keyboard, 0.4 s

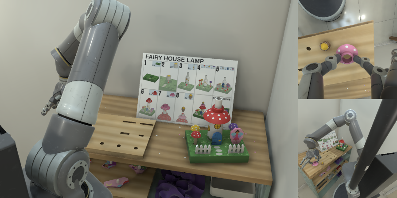R -317 736 1107, -4 100 2, -88 -4 46, 31, tips 0 -29 175, 30 119 162, 0 26 177, -30 118 163. Camera 828, 0 50 86, 100 0 0

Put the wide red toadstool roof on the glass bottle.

> d86 r58 s8 x15 thumb 0 1 0 index 0 -10 7 ring 0 -10 6
